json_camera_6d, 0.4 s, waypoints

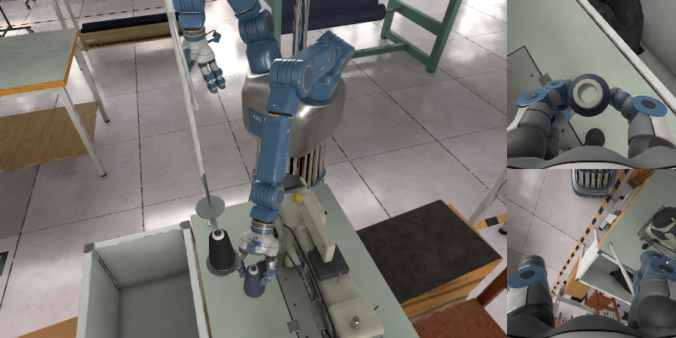R -154 -274 982, 3 71 70, 72 47 -51, 115, tips 0 -72 116, 15 70 117, -15 70 117. L 2 279 894, -16 98 10, -96 -18 23, 36, tips 0 30 115, 15 -28 117, -16 -29 117. Camera 1722, -3 -71 -70
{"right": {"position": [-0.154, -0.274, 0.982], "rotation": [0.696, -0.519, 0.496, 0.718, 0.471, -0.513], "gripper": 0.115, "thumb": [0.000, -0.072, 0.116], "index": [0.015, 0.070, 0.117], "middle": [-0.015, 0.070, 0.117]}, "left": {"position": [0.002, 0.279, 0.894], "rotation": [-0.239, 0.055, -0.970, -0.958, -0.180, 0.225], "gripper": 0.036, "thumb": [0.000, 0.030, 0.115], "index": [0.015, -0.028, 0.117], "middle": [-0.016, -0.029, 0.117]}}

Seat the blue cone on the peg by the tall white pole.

{"right": {"position": [-0.154, -0.274, 0.982], "rotation": [0.696, -0.518, 0.497, 0.718, 0.471, -0.513], "gripper": 0.115, "thumb": [0.000, -0.072, 0.116], "index": [0.015, 0.070, 0.117], "middle": [-0.015, 0.070, 0.117]}, "left": {"position": [0.008, 0.188, 0.865], "rotation": [-0.315, 0.035, -0.949, -0.922, -0.249, 0.297], "gripper": 0.022, "thumb": [0.000, 0.012, 0.106], "index": [0.015, -0.012, 0.110], "middle": [-0.015, -0.013, 0.110]}}
